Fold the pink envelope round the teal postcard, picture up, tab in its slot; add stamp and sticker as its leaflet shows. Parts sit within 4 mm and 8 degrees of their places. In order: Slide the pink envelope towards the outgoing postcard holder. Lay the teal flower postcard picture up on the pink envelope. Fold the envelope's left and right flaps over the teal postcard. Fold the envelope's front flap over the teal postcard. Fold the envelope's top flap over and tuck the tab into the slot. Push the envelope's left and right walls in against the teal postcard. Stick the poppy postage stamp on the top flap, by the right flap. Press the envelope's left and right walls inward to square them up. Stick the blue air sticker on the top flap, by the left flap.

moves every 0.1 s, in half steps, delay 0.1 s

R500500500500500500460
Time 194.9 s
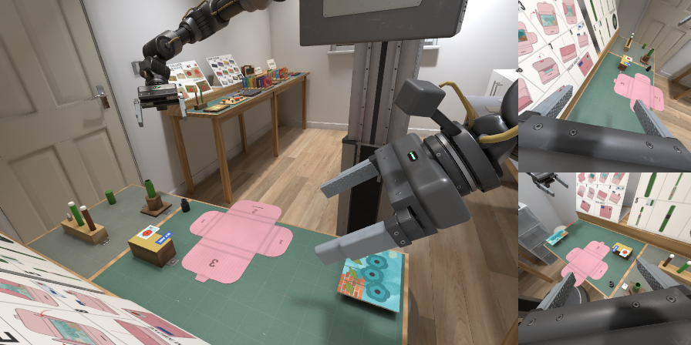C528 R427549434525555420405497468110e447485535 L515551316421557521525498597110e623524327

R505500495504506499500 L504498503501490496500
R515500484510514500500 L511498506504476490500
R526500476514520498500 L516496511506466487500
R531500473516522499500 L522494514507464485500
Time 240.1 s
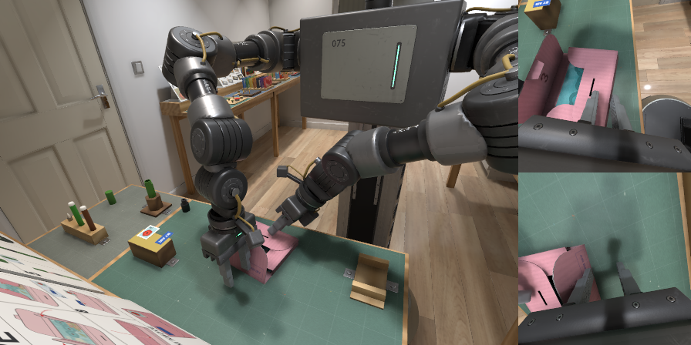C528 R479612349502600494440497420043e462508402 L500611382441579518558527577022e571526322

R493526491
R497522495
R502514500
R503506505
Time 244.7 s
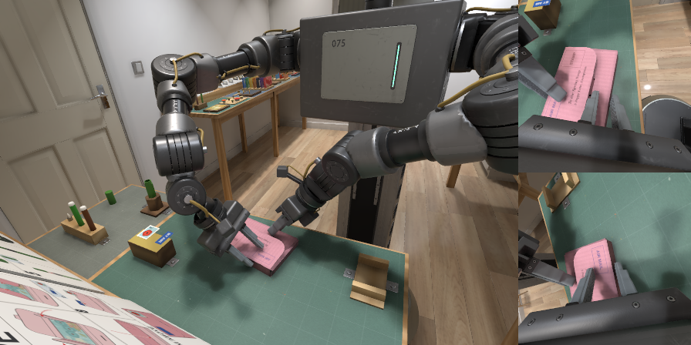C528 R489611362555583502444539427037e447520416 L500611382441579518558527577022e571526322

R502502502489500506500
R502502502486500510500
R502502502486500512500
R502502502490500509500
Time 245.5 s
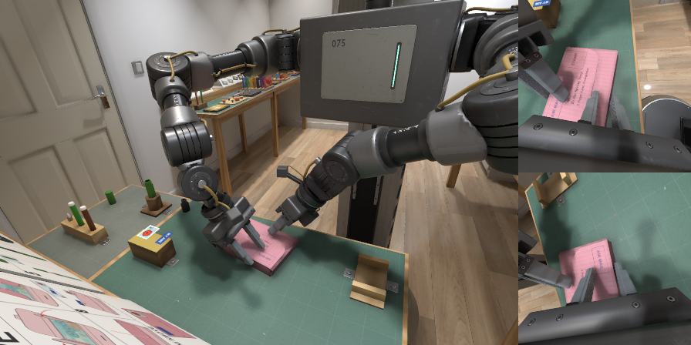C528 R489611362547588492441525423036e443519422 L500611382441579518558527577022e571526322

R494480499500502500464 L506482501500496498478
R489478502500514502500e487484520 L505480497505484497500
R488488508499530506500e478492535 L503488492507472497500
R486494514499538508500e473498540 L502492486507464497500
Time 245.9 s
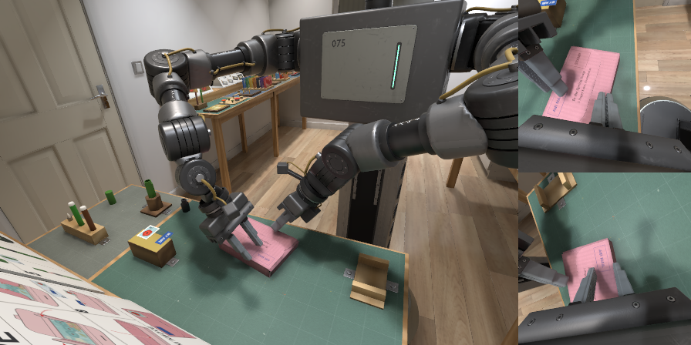C528 R488608362546588490436524427024e441517423 L501608381441579515553524581000e571524321

R485496516499540508500 L503494482507462497500
R483496519499540506500 L502492478507462495500e482484509
R482494523499542506500 L504492476507462495500e480482511
R479492529499542508500 L506490475507462495500e482482513
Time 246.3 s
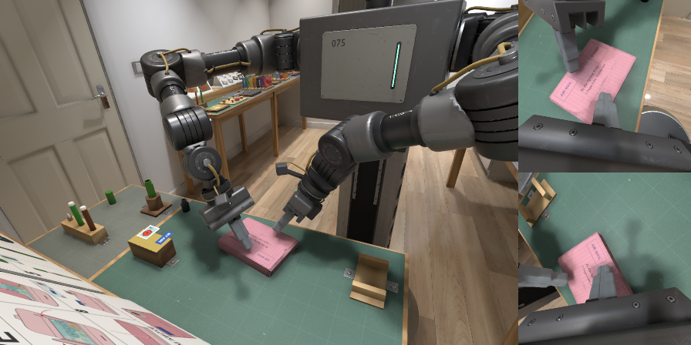C528 R484607366537590477417520447000e436517431 L501607378440580504531519593000e569522323

R476492535499542508500 L507492471507462497500e484482510
R474490536499540508500 L505488468507462497500
R471490540499540506500 L508490467507462495500
R469490541499540506500 L508490465507462495500
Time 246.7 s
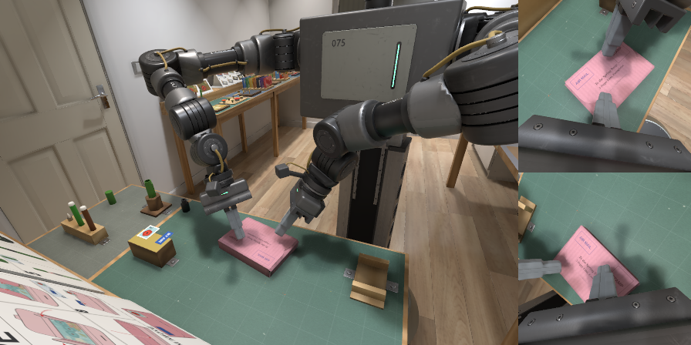C528 R479605372524592468405515473000e432517441 L503605372443582493506513599000e566518325

R468492545499540508500 L511494461507462495500
R470494546501542508500 L513496462507460497500
R472500544501540508500 L514500464507462497500
R478506537501542508500 L511506469507462497500
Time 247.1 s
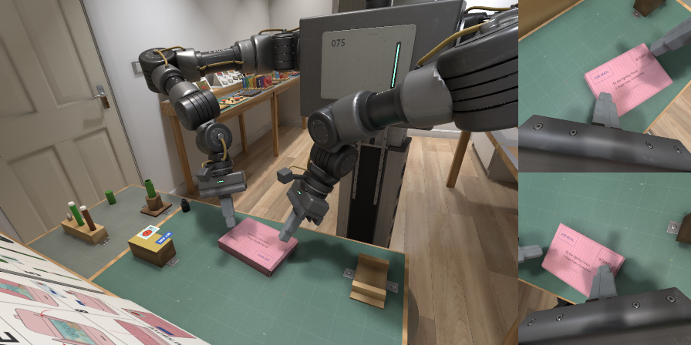C528 R473604381509592462401510501000e429516449 L505604365448584482480508598000e564515326

R481512531499540508500e500502498 L511510473507462495500
R484516526499540508500e507498481 L510514477509460495500
R487518520499540508500e512500467 L510516479509462495500
R492520513501540508500e518508450 L509516485507462495500
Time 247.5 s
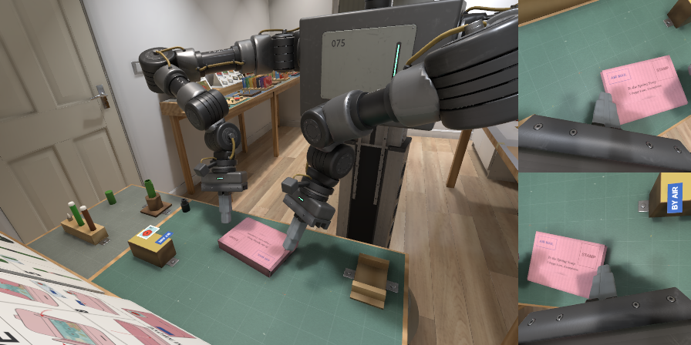C528 R469606387494592461404506528000e428516450 L507606359456586475456504590000e561515328

R495520505501542508500e523510435 L508516489507462495500
R498520502501542508500e531506424 L505516495507462497500e471506528
R498518500499538506500e535498425 L502516498507462497500e468494531
R505514495499526504500e530502440 L500514500507462495500e468486535
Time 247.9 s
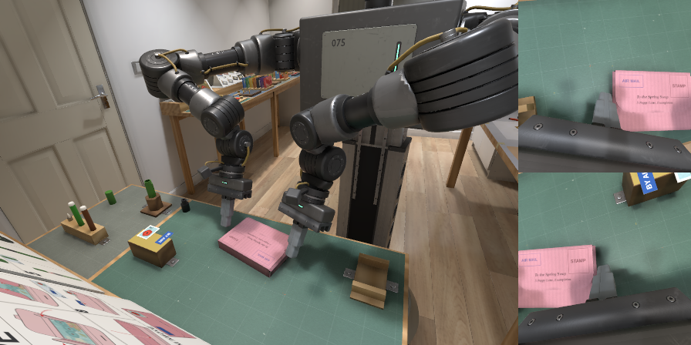C528 R468610388479591465416501554000e433518438 L508609358466589469434501575000e557517332

R510508491 L500512502507464495500e473494530
R512502492 L493508505504478499500e482498523
R509504495 L492510511e487506514
L490506509500498500500
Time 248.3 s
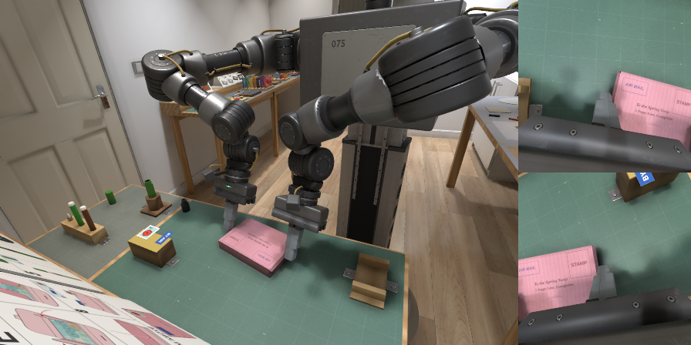C528 R470612387475591466421500561000e437518430 L507612358474591466420500560000e552515338

L491500507
hold
hold
hold
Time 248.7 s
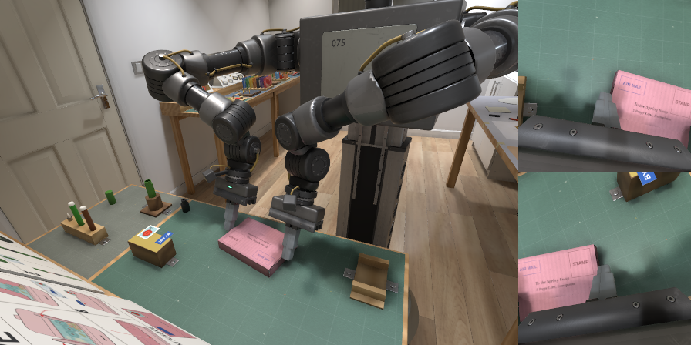C528 R470612387475591466420500561000e438518429 L506612359474591466420500560000e550516339

hold
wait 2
L502498502
hold
L502498502
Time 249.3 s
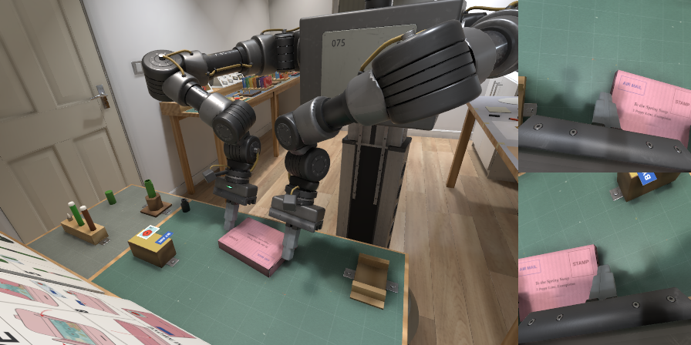C528 R470612387475591466420500561000e438518429 L506612359474591466420500560000e550516339

hold
hold
hold
R497492506500502500500 L503492494500504500500
R494480511498506500524 L508484489500510500500
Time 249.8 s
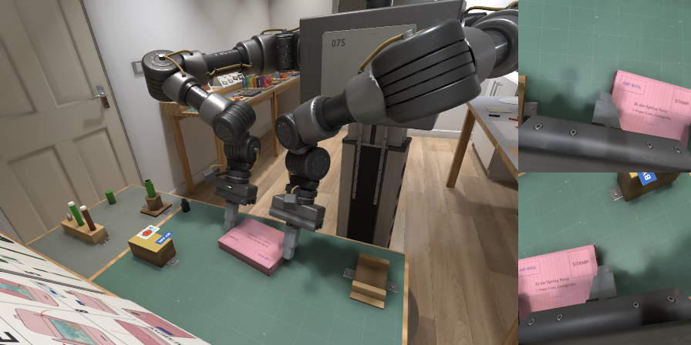C528 R470612387475591466420500561000e438518429 L506612360474591466420500560000e550516340

R492458509493514493500 L506478491499520504500
R489442504489522484500 L500478498499530508500
R471438501486526477500 L496474501500536510500
R451450502484526477500 L491470503501536508500
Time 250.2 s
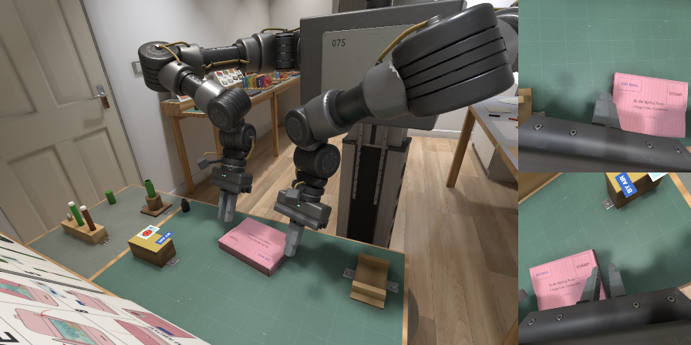C528 R468603388477591464428509569023e435513434 L507608358466589470431498572000e554513335

R422464503482526477500 L484468501501536508500
R402476506482526477500 L476470500500538510500
R391482508484526477500e476508644 L470474497500538510500
R390484506484524477500e485508623 L468476495500538510500
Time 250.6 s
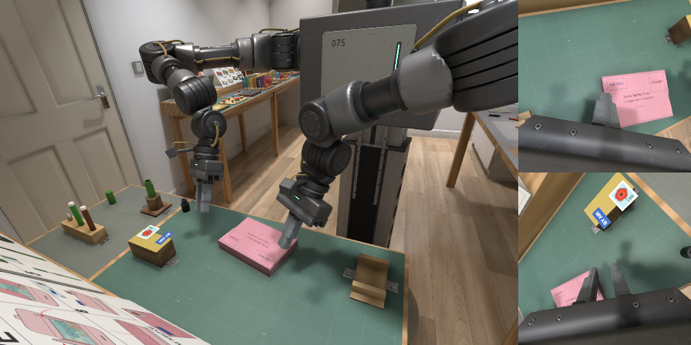C528 R452596389485589457444528578024e426511459 L503602358455587481451494587000e562510327

R394484505484526477500e495508603 L466480494500538510500
R400486506482526477500 L468486495500538510500
R410488505481526479500 L472492497502536511500
R420488505483524481500 L478492498502534511500
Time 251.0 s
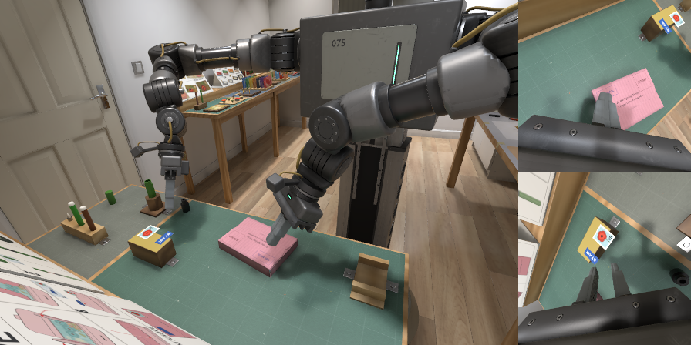C528 R431594390491586449465545582024e424513480 L497598357446584493476492597000e571510321

R451492502490516486500 L488494498501524508500
L496498499
R498500500
hold
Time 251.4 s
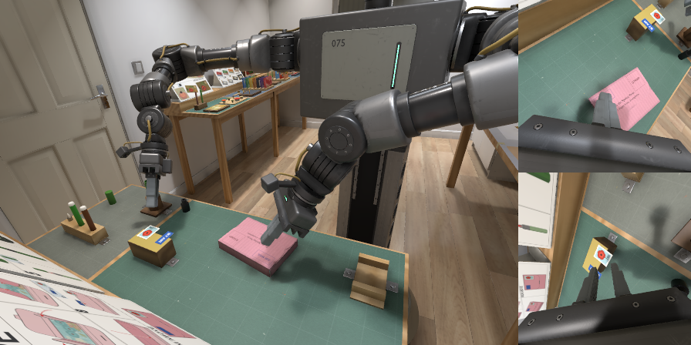C528 R423592390493583445476552582024e425514487 L494597357442581501489491599000e576513317

R500500502
hold
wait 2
R502500500
R502500500
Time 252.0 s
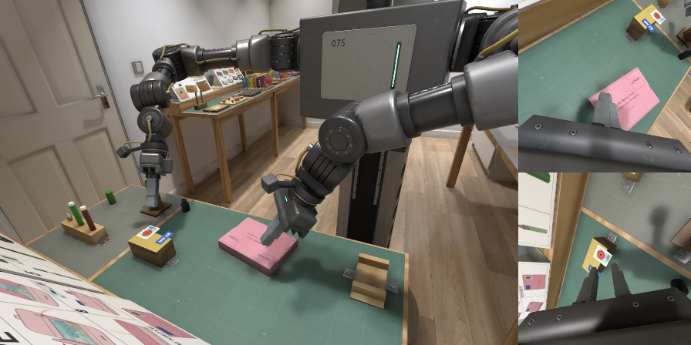C528 R423592390492583445476552582024e425515487 L495597357442581501489491599000e576513317

hold
hold
R503504496495512495500
R501508494492524488500
R501514492489530484500
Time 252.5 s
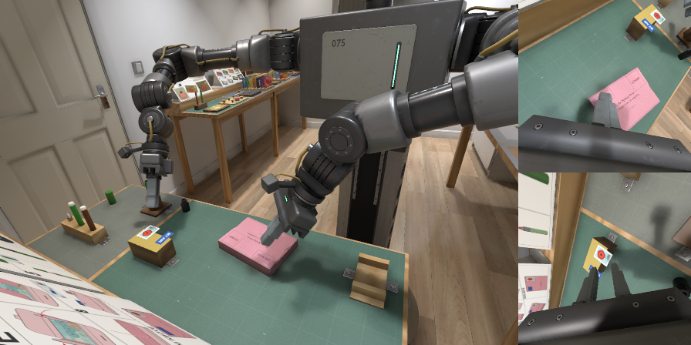C528 R423593390491582444481554582024e425515487 L495597357442581501489491599000e576513317

R502518490489530482500
R504522488489530484500
R504524487489532484500
R504524487490532484500
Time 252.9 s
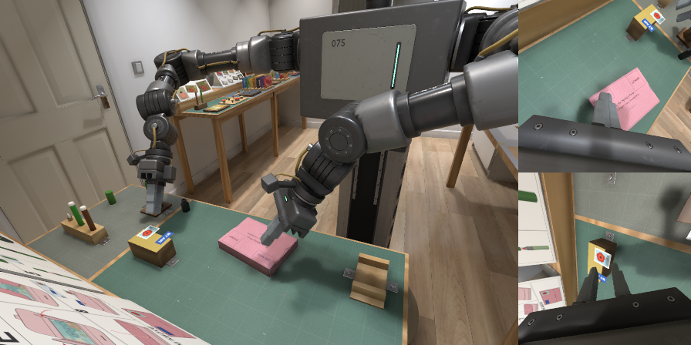C528 R423597388489579440505561579024e425519488 L494597357442581501489491599000e576513317

R502520488490530484500e499512494
R502516490489530484500
R499514492489528484500
R496518489494520489500
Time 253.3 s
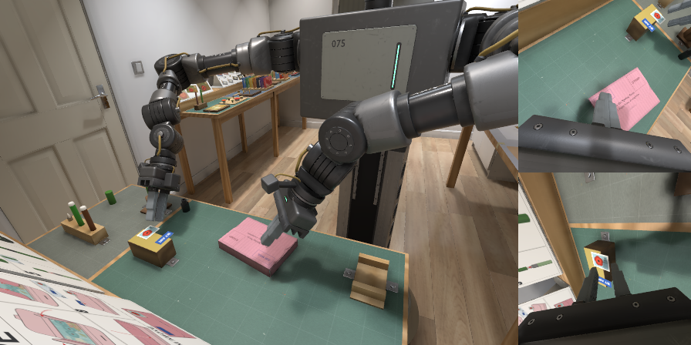C528 R424601386485577438529564571024e425522487 L494597357442581501489491599000e576513317

R491520482
R491520480
R493514483
R496498489
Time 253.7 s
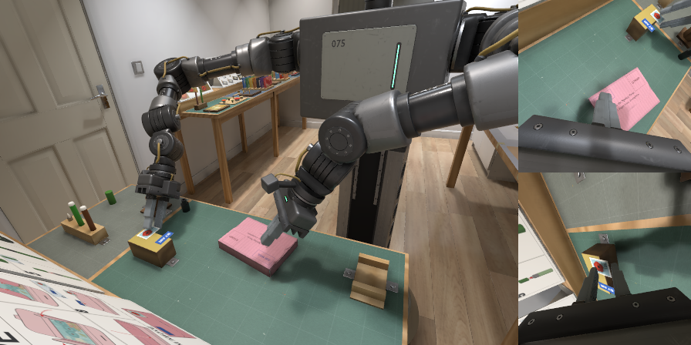C528 R422605382483576437535564568024e425525484 L494597357442581501489491599000e576513317

R497484495
R498484500
hold
hold
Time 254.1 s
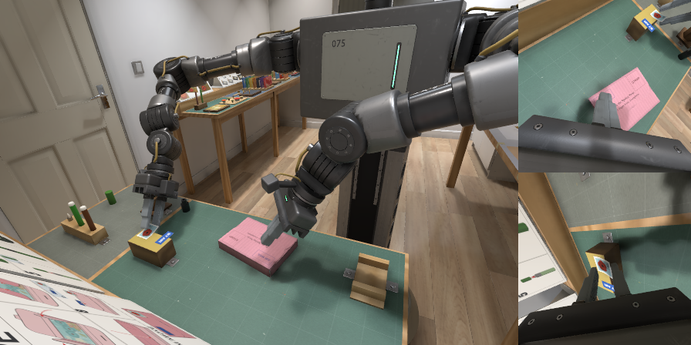C528 R422603381483576437535564568024e425524482 L495597357442581501489491599000e576513317

R500498500500500500476
hold
hold
hold
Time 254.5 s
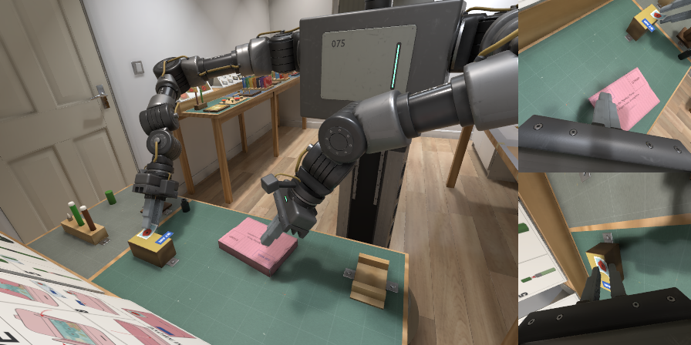C528 R421603381483576437535564568009e425524483 L494597357442581501489491599000e576513317

hold
R500502500
R500502500
R498496498
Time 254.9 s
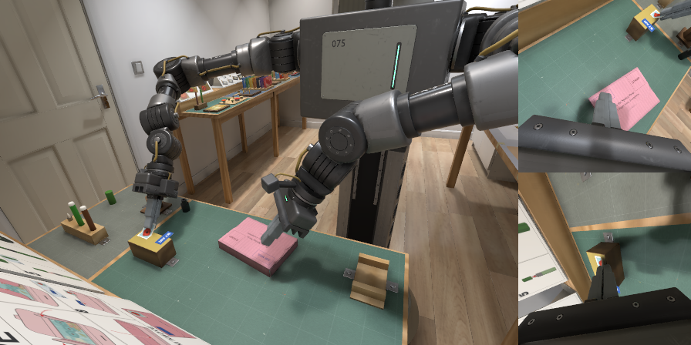C528 R421602381483576437535564568001e425524483 L495597357442581501489491599000e576513317

R497488493
R496476489
R496466489
R497460493
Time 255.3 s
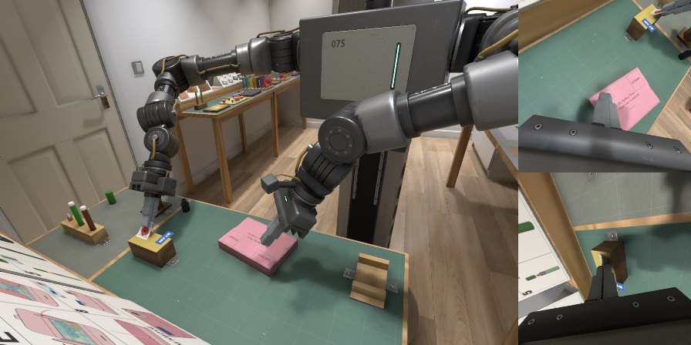C528 R421599380483576437535564568000e425523482 L494597357442581501489491599000e576513317

R500460498
R500472500
hold
hold
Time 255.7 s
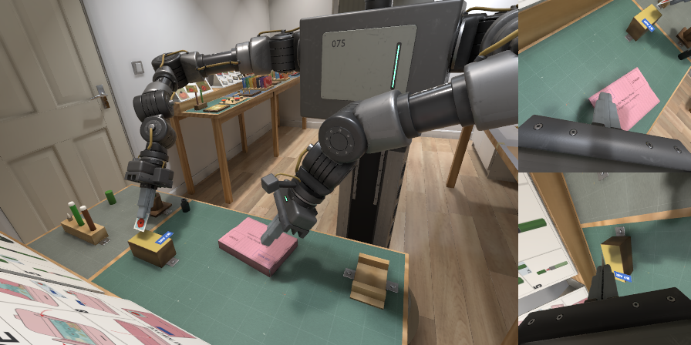C528 R421593380483576437535564568000e425520482 L495597357442581501489491599000e576513317

hold
hold
hold
R537500498500504500500e500498490 L495502505499514504500
R574502496500506500500e499500480 L488502510499530508500
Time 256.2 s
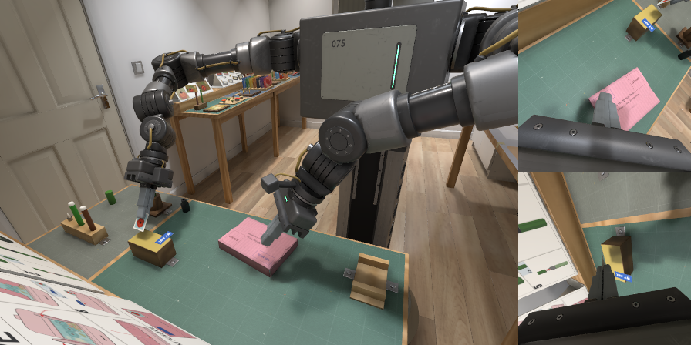C528 R421593380483576437535564568000e425520482 L494597357442581502490491599000e576513317

R598504494500508502500e500504465 L482504513500538510500
R605504493500510502500e498502451 L479506515500540512500
R609504494500510500500 L472508520500540512500
R613504493500510500500 L468510523500540510500
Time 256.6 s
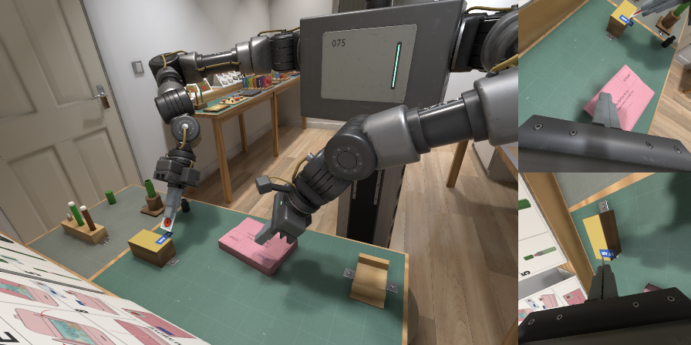C528 R440593379479576438539565566000e425520476 L491599360439577517516491598000e579516316

R615506493500510500500 L465512525500538510500
R617508493500510500500 L465516525500538510500e477518514
R607512494502510500500 L470518519500538510500e475516516
R590518493502510500500 L475518518500540510500
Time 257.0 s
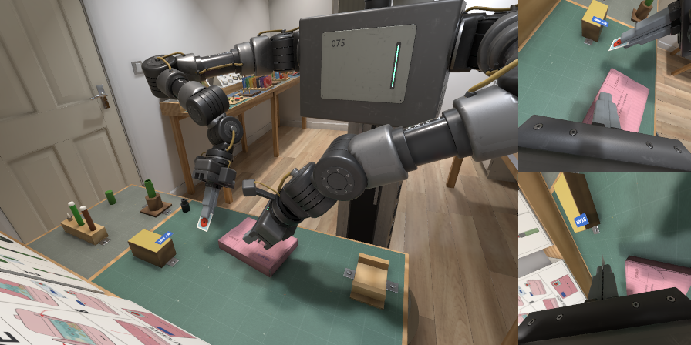C528 R463595378475575439544565563000e427521455 L484601365440573533542493590000e576521318

R564534494500510500500 L483518515500538512500
R539548498500508500500 L489518516500538512500
R518540501502506500500 L494516513500538510500
L494514511501536508500
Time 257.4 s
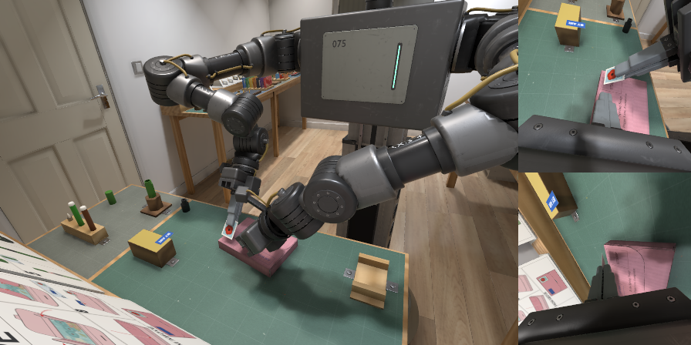C528 R475602377472575441547565560000e437521430 L480605368446569549565498576000e572524321

L499510506501524506500
hold
hold
hold
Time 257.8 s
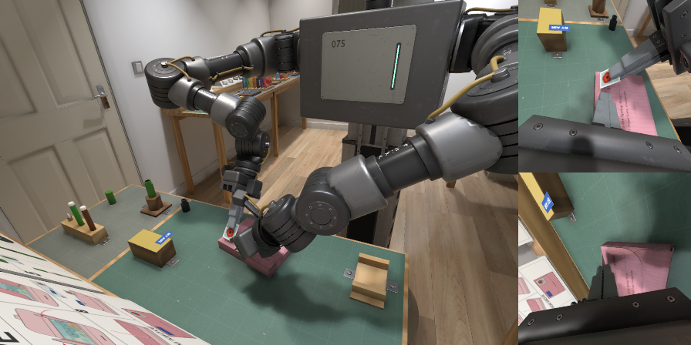C528 R475603377471576441548564560000e439523427 L480607369451566556575500566000e569526323

hold
hold
hold
R500500502
hold
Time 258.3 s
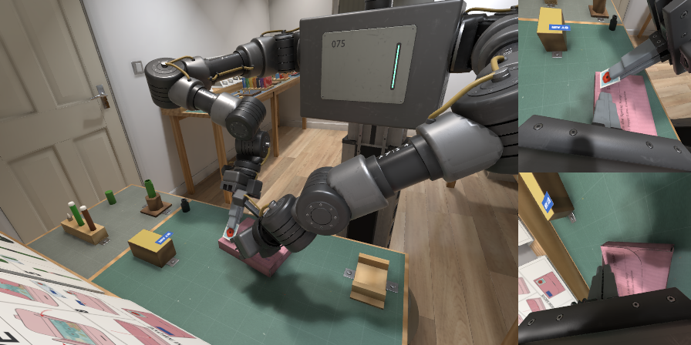C528 R475603377471576442547564560000e439522427 L480607369451567556575500566000e569526323

hold
R500502500
hold
hold
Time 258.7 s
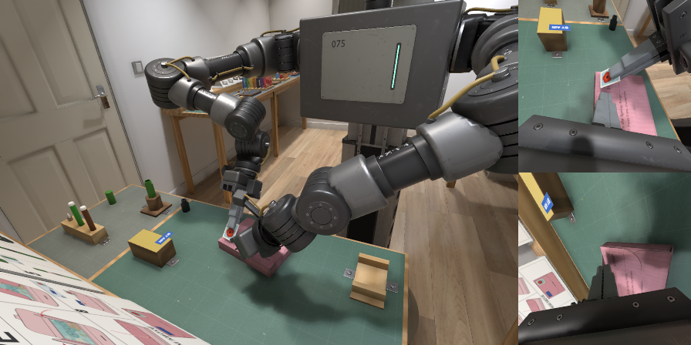C528 R475603377471576442548564560000e439523427 L480607369451567556575500566000e569526323

R498502498
R499506496
R499510496500502500500
R500512498 L498500502
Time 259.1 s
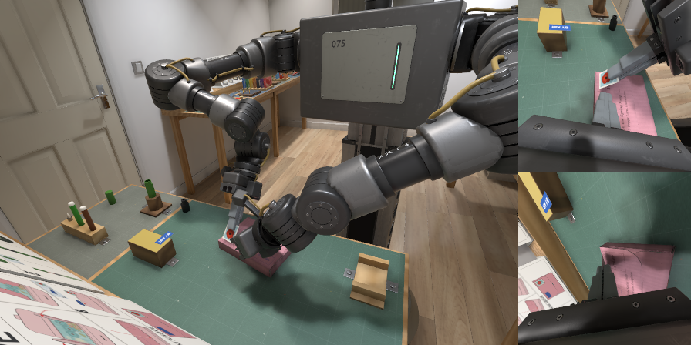C528 R474604377471576442548564560000e439524428 L480607369451567556575500566000e569526323

R502512502 L486500510
R505510505e500508500 L472500522498502500500
R505510507e503504496 L462500530
R505512507e503506496 L460500532
